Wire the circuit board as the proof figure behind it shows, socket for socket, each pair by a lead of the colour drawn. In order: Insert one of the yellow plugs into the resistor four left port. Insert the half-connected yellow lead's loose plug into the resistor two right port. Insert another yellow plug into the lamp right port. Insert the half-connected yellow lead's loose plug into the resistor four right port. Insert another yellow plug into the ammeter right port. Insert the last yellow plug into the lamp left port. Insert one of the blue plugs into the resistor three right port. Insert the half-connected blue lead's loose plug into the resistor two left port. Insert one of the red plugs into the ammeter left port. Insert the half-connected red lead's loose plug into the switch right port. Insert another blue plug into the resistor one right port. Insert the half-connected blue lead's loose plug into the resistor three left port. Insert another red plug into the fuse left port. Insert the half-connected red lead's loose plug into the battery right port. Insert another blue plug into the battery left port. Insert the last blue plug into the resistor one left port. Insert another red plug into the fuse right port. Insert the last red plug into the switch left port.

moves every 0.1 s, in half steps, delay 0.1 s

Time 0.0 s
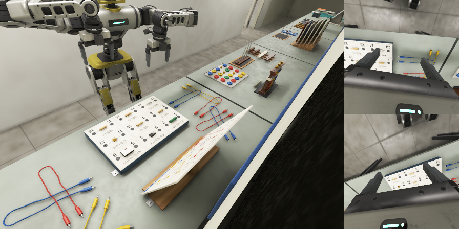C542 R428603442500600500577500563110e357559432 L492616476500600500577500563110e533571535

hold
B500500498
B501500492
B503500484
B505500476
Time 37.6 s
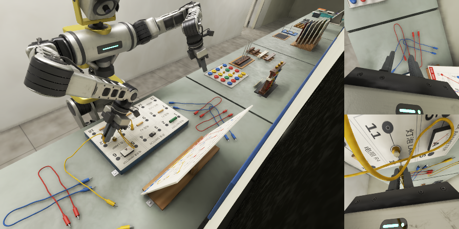C542 R447651369461582458574500432011e433564345 L549606454545588515531500405037e534560518

R500510500
R500510500
R500510500
R500510500
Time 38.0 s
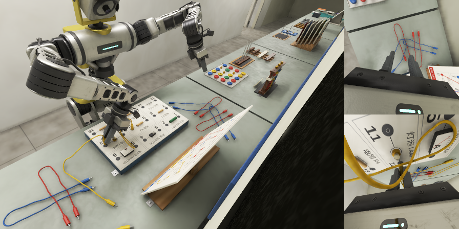C542 R447653369461582458574500432011e434566345 L549606454545588515531500405037e534560518

R500514500
R500514500
R502514500
R502514500
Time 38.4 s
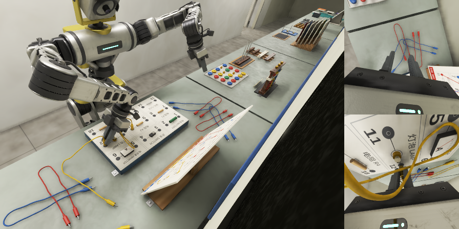C542 R446655369461581457574500432011e435567345 L549606454545588515531500405037e534559518

R502518500
R500520500
R500522500
R500522500
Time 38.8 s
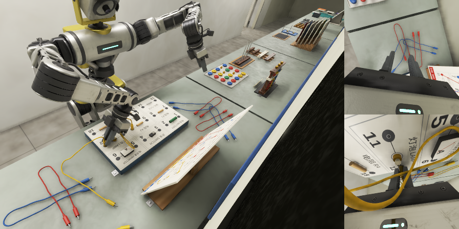C542 R446656369460581457574500432011e436568345 L549606454545588515531500405037e534559518

R500526500
R500502498502500500500
R500500500504500498500
hold
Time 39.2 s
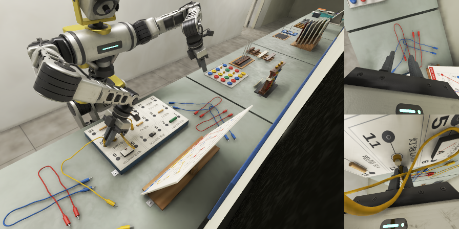C542 R446657369460580457574501432011e436569346 L549606454545588515531500405037e534560518

hold
hold
hold
R502500500502500498514
hold
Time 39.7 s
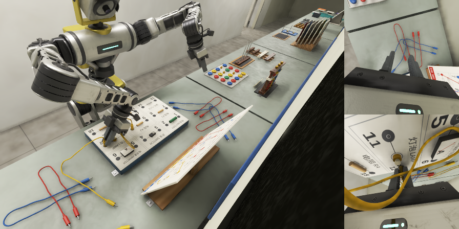C542 R446657369460581457574500432011e435568345 L549606454545588515531500405037e533560518

hold
hold
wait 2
R506478508
R515456517502502498500
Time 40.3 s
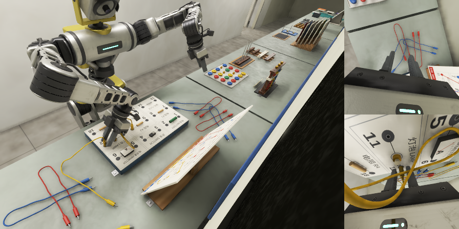C542 R447656369461582458574500432025e435568345 L549606454545588515531500405037e534559518

R527442515510508490500
R536444503523514481500
R542462490531518471500
R543482480537522465500
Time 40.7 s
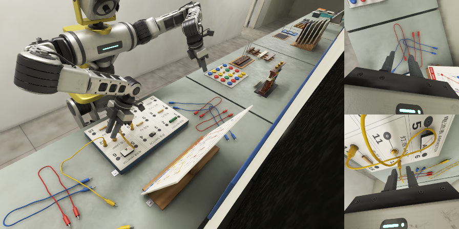C542 R453645371467589470569501427025e429562343 L550606454545588515531500405037e534559518

R543494474537524461500
R543498470538524459500
R543500468536524459500
R543502466532524457503
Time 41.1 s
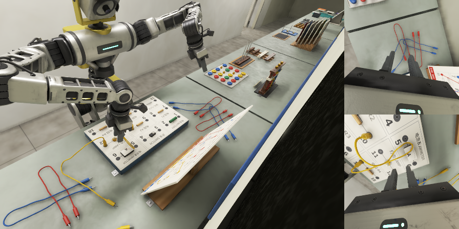C542 R463643365492600500556505417025e408565335 L549606454545588515531500405037e534560518

R541502464530524455500e418532491
R541500462528524453500
R540502459526524453500
R538502457524524451503
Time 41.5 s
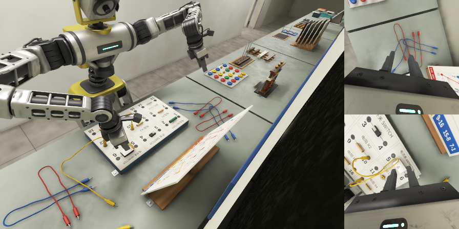C542 R472643357527594520542507410028e390573332 L549606454545588515531500405037e534559518

R534502455520526451500
R532500451516528449500
R530500449514528448500
R526500445510528448504
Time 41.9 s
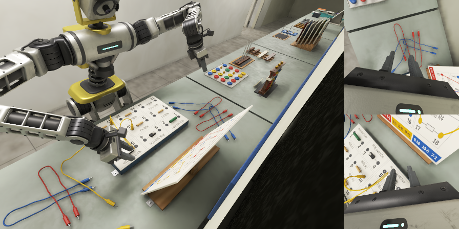C542 R479644347563574524527508404031e376582334 L549606454545588515531500405037e534559518

R518502443506530450500
R512502442504530454500
R504502450499526466500
R497504464497522478500
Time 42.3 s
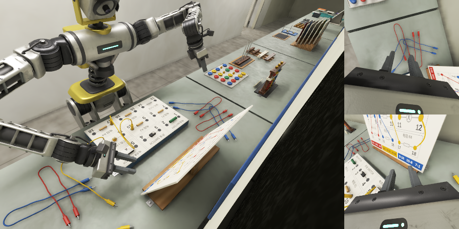C542 R482644335587547510508506401035e368590337 L549606454545588515531500405037e534559518

R495502472497518482500
R495504474499516484500
R493506474499514486500
R479508465496522488503
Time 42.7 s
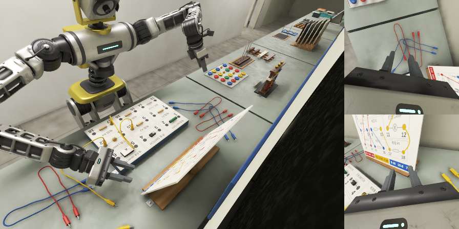C542 R481645328593536497496504400035e364598340 L549606454545588515531500405037e534559518

R446516446496538494500e459518528
R426520443500544506500e455480520
R423524463503536522500e468444505
R429526481507526532500
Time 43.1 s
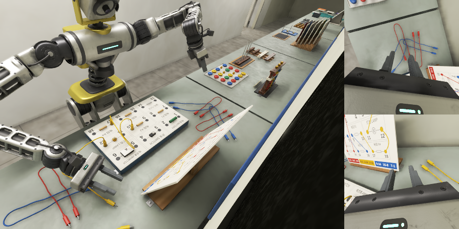C542 R470648318589536473470503405038e356601345 L549606454545588515531500405037e534559518

R440530490509518532500
R456536496509510528500
R476530501507504518500
R492518502504500508500
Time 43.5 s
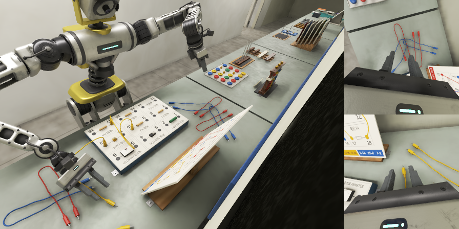C542 R458654316576556466459500409038e353591345 L549606454545588515531500405037e534559518

R500508500
hold
hold
R510514496500500500489
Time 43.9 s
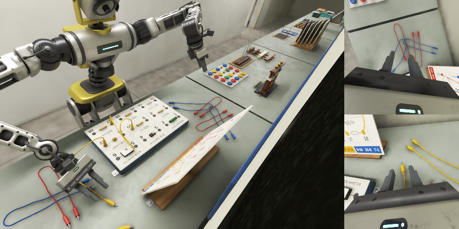C542 R458656317575557467460500408038e353591345 L549606454545588515531500405037e534559518

R520530493500498500483
R526544489
R526546489
R520534493
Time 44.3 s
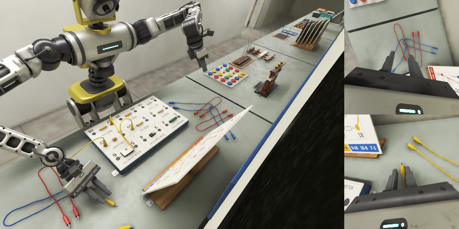C542 R462663315575557468461500408021e357596343 L549606454545588515531500405037e534559518

R510518496
R504506498
hold
hold
R500502498500500500479
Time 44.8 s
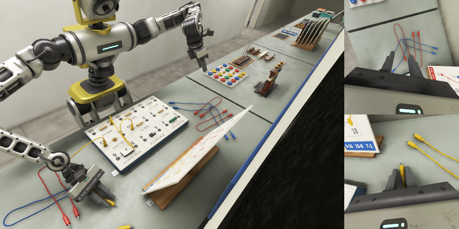C542 R464666314575557468461500408021e360600342 L549606454545588515531500405037e534559518

hold
R500502500
hold
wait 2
R502478504502500504500
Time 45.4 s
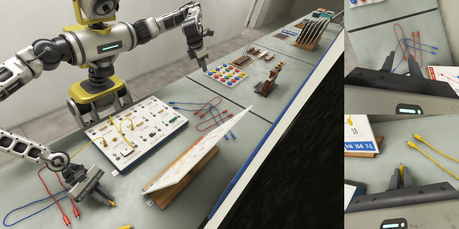C542 R464666314575557468461500408011e360600342 L549606454545588515531500405037e534559518

R502452510504498508500
R503436522505494514500
R501440536507490522500
R500442544509488526500
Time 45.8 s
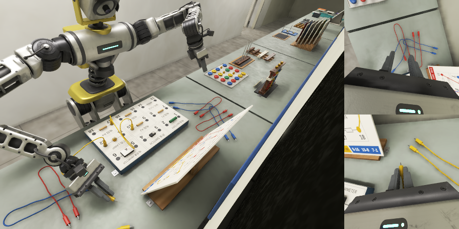C542 R465658316572562470462500408011e360594341 L549606454545588515531500405037e534559518

R498444558511484534500
R493446574512480544500
R487450582514476551500
R481456581512476552500
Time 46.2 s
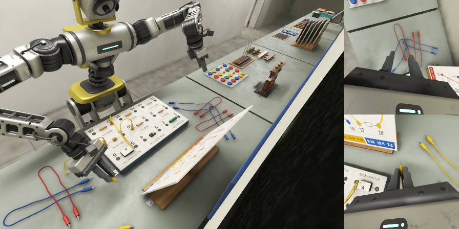C542 R464646328557580482473498404011e362589339 L549606454545588515531500405037e534559518

R477462581508478552500
R473466579506478550500
R469470579504478550500
R465474579502478552500
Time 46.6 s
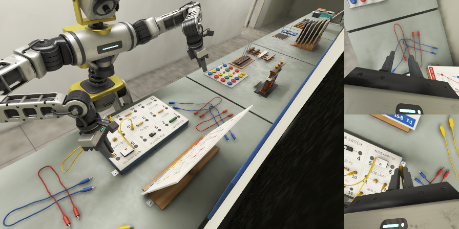C542 R459637345525597495491498400011e374586334 L549606454545588515531500405037e534559518

R461478577500478554500
R457480576498478552500
R451484576496478552500e592474497 Le500500502
R445492578494478552500e594454506
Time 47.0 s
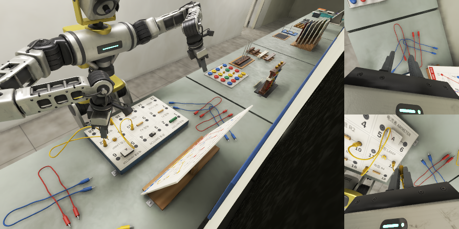C542 R450632362488599496509497400011e393583331 L549606454545588515531500405037e534559518

R437506580494480550500e595448516
R431520575492480548500e597452524
R440548558493486538500e583480521
R457574538497492524500e561524516
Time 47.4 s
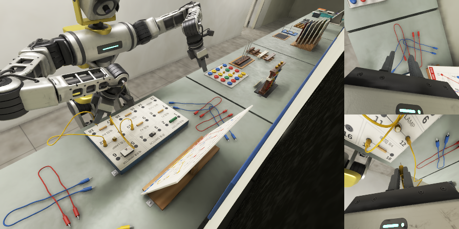C542 R437633378454588486526498403011e413573334 L549606454545588515531500405037e533559518

R475578519500496510500e536540507
R492566508
R500542502
R502522500
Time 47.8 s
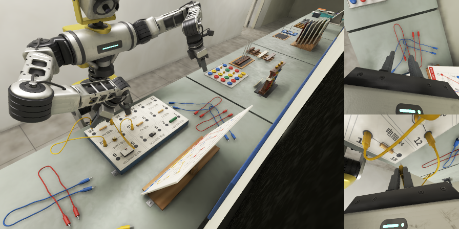C542 R430648383445582482530500405011e422579337 L549606454546588515531500405037e534559518

R502508500
hold
hold
hold
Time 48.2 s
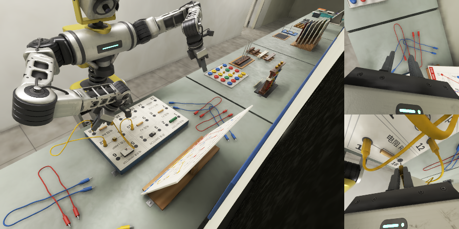C542 R431651383445582482530500405011e423581337 L549606454545588515531500405037e534559518

hold
R500500500
R500504500502500496500
R500506500504500492500
R500508500
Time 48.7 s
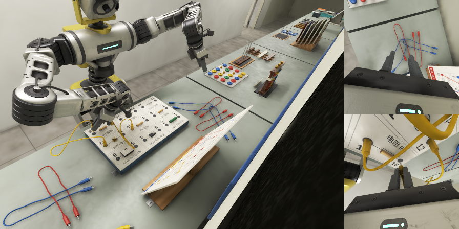C542 R431651383446583483530500405011e422581336 L550606454545588515531500405037e534559518

R500510500
R500512500
R500512500
R500512500
